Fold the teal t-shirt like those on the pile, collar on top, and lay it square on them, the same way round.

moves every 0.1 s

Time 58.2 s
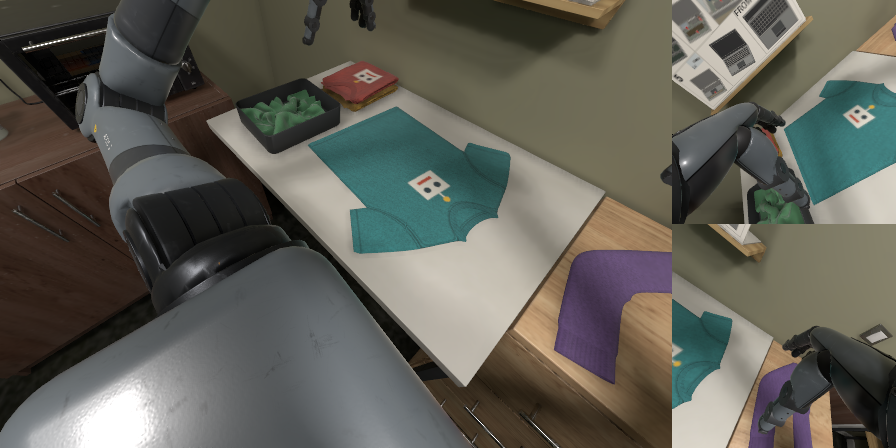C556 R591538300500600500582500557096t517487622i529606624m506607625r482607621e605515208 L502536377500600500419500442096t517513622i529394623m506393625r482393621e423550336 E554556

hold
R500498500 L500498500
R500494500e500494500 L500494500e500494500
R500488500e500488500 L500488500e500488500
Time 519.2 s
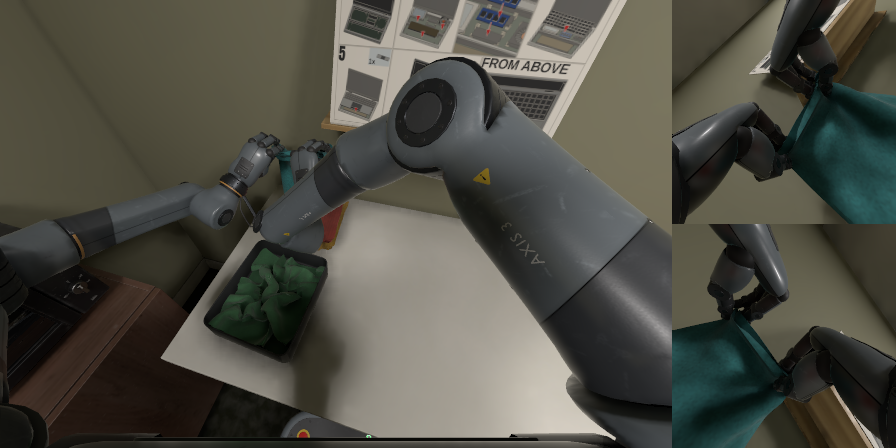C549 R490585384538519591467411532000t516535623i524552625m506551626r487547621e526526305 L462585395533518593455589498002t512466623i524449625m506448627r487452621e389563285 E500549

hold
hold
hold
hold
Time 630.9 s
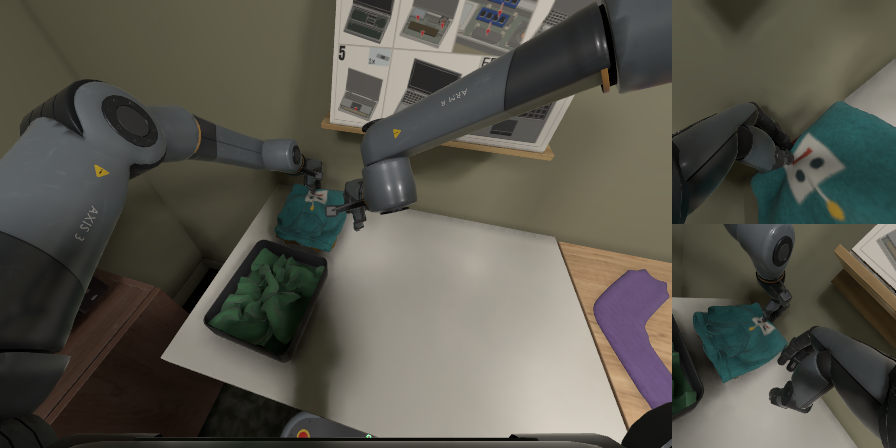C549 R512605350499600507484493599037t517520623i526573625m506574624r485573621e573497293 L484625404503600508466509407000t516461624i524446626m506448626r487452621e436532313 E500549

L500500503508500497500
L500500503507500498500
L500501503507500498500
L500501504507500497500
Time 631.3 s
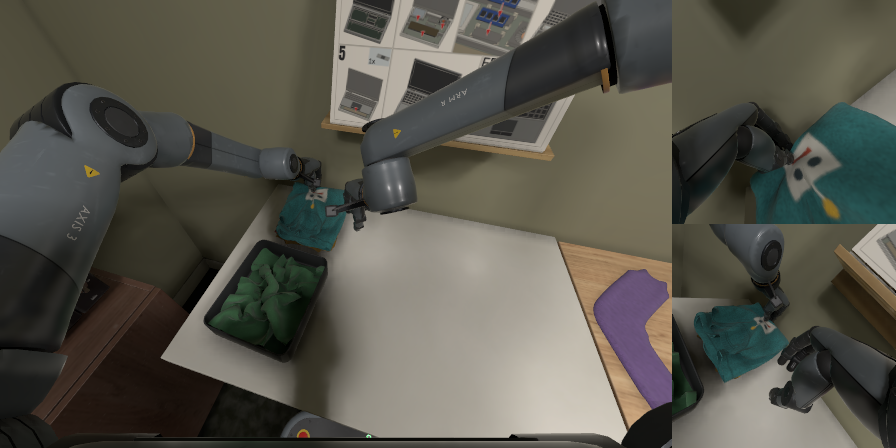C549 R512605350499600507484493599037t517520623i526573625m506574624r485573621e573497293 L484625406507598520466521408000t516461624i524446626m506448626r487452621e434533312 E500549

L500501503506500497500
L500501503505500498500e490510500
L500500503504500499500
L499501502503500499500
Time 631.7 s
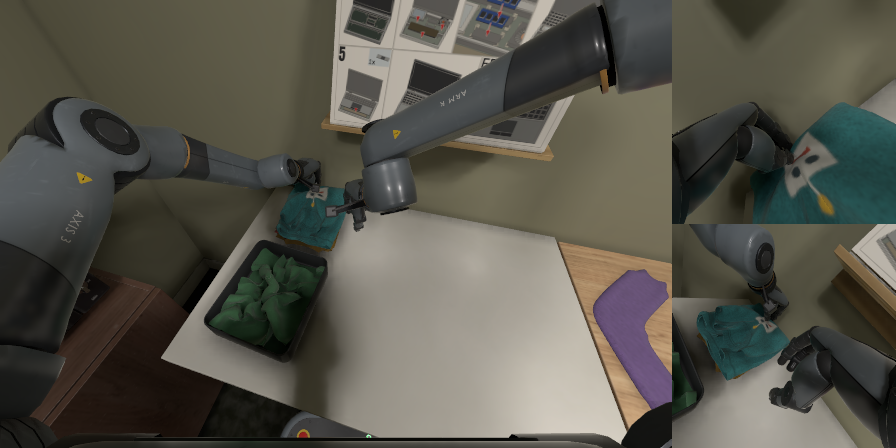C549 R512605350499600507484493599037t517520623i526573625m506574624r485573621e573497293 L484625407509596527467529410000t516461624i524446626m506448626r487452621e430536312 E500549

L500500502
L500501501501500499500
hold
hold
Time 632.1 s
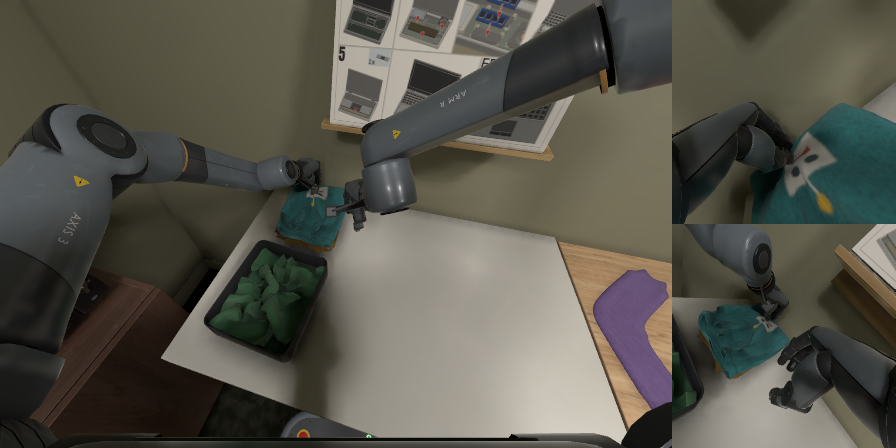C549 R512605350499600507484493599037t517520623i526573625m506574624r485573621e573497293 L484625408511595529468531411000t516461624i524446626m506448626r487452621e429538312 E500549

hold
hold
L501501500
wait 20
L501501501501500500500
L501501501503500499500
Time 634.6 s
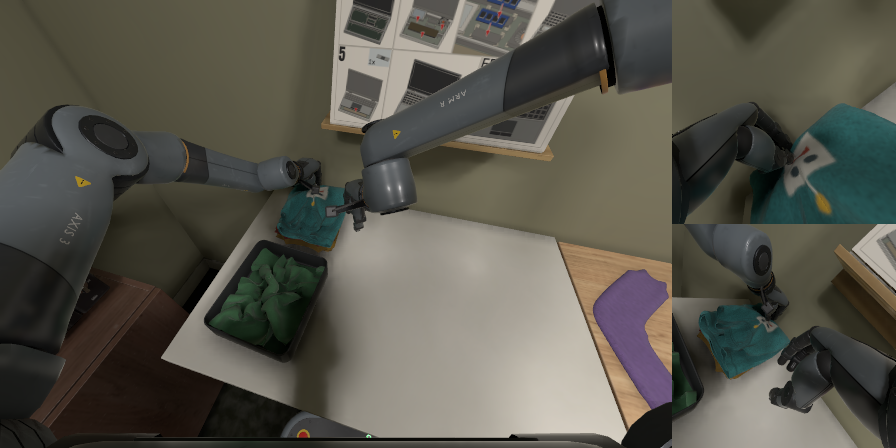C549 R512605350499600507484493599037t517520623i526573625m506574624r485573621e573497293 L484625408511595529467531411000t516461624i524446626m506448626r487452621e429538312 E500549

L501501501504500499500
L500501502504500499500e491510498
L501501503504501498500
L500501503505500498500
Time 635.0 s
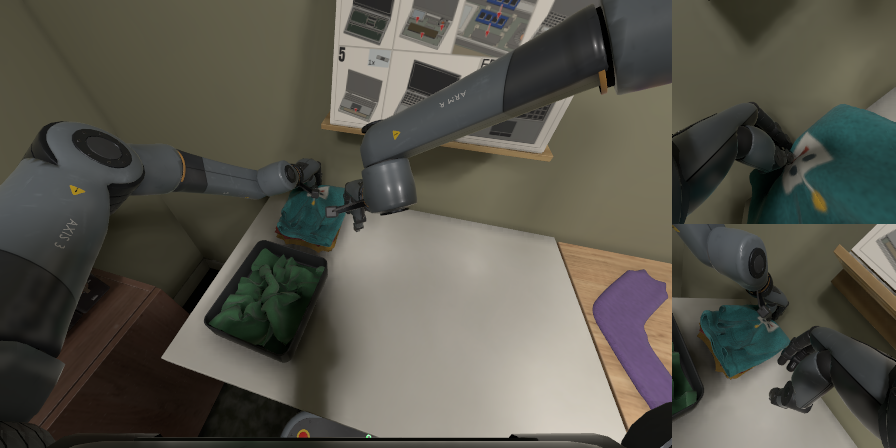C549 R512606350499600507484493599037t517520623i526573625m506574624r485573621e573497294 L484625409513593535468538413000t516461624i524446626m506448626r487452621e426542312 E500549

L500502503505500498500
L501502503505500498500e490519497
L501501503505500498500
L500502503505500498500
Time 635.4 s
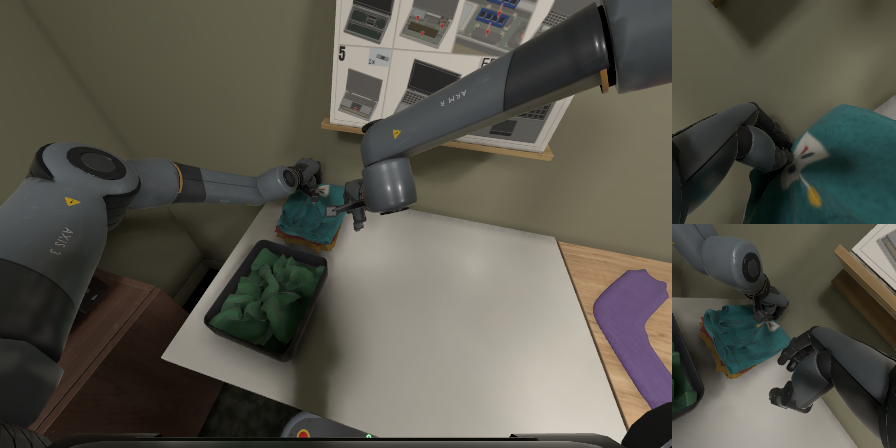C549 R512605350499600507484493599037t517520623i526573625m506574624r485573621e573497294 L484625410515589542469545416000t516461624i524446626m506448626r487452621e422548311 E500549

L500502503504500498500
L500501502503500499500e493514496
L500501501502500499500e495510497
L499502501e498506499
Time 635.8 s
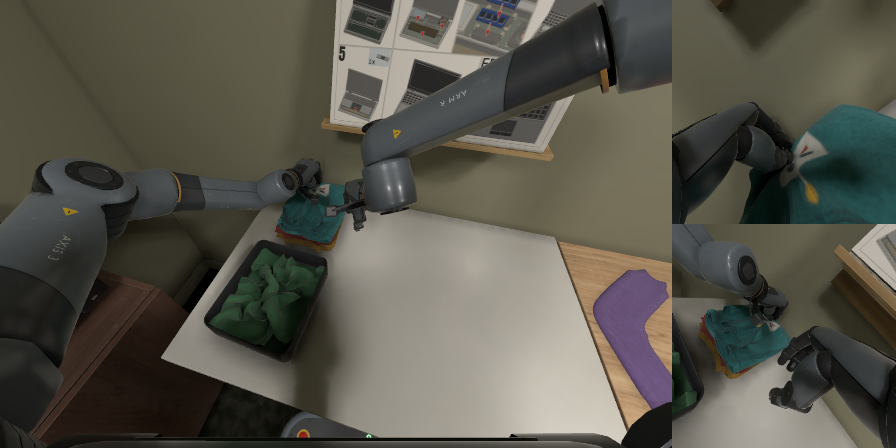C549 R512605350499600507484493599037t517520623i526573625m506574624r485573621e573497293 L484625411517588545470548418000t516461624i524446626m506448626r487452621e420552309 E500549

hold
hold
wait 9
L500501500
L499500499t504472486i499516492m500508494r500496500
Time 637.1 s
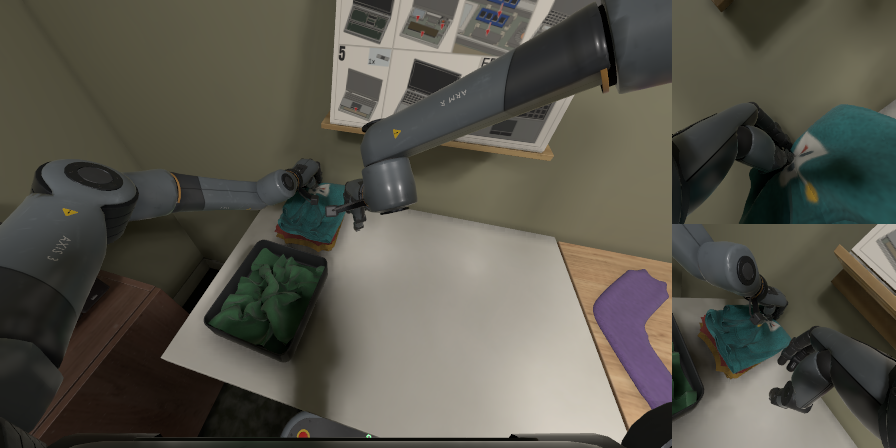C549 R512605350499600507484493599037t517520623i526573625m506574624r485573621e573497293 L484625411517588545470548418000t516460624i524446626m506447626r487452621e420552309 E500549

L499499498t502494496i500498499m500495498r499486501
L499498498t501511499i501487500m500485500r498483500
L499497498t501516500i501485500m500487499r499488500
L499497497t500518501i501488499m500489499r499492499
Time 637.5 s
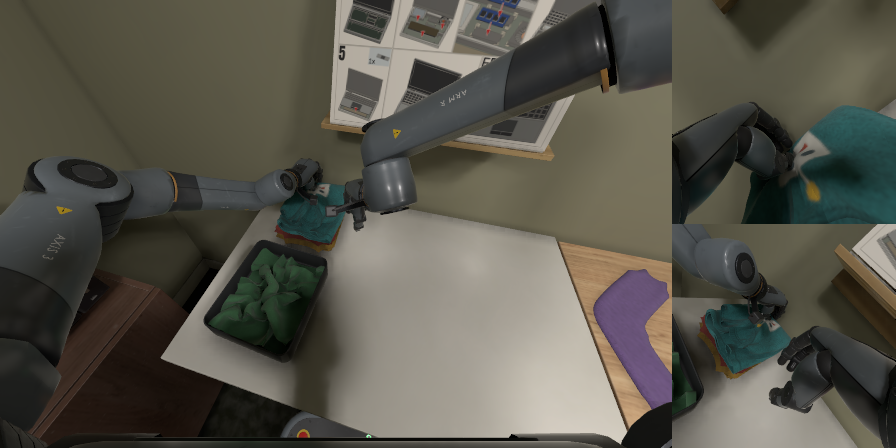C549 R512605350499600507484493599037t517520623i526573625m506574624r485573621e573497293 L484625410517588545470548418008t517463622i525439625m506438625r486438622e419551309 E500549

L499497496i500496499m500496499r500495499
L499498497t499508501m500499500
L498498498
L499498497
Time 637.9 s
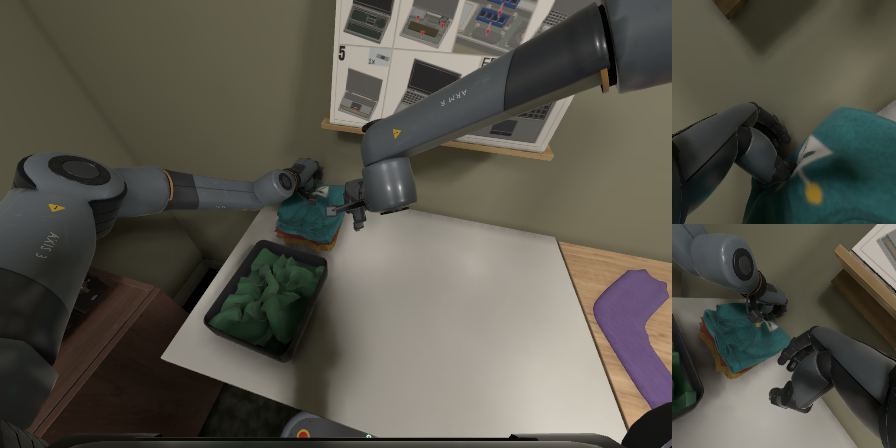C549 R512605350499600507484493599037t517520623i526573625m506574624r485573621e573497293 L483623409517587546470548418029t517477623i525431624m506432624r486432621e417550308 E500549

L499499498
Lt500501500
hold
Lt500500501
Lt500499501
hold
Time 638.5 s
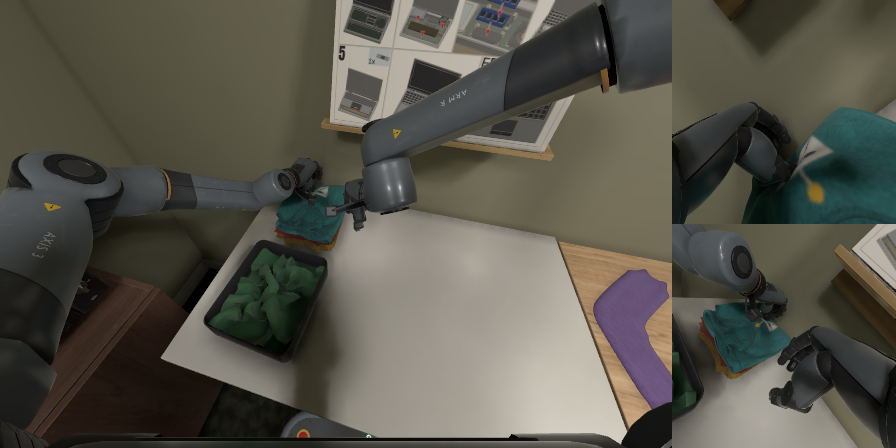C549 R512605350499600507484493599037t517520623i526573625m506574624r485573621e573497293 L483623408517588545470548418029t517477624i525432624m506432624r486432621e417549308 E500549

Lt500499500
Lt500499500
hold
hold
Lt500499499
hold
hold
L500499500
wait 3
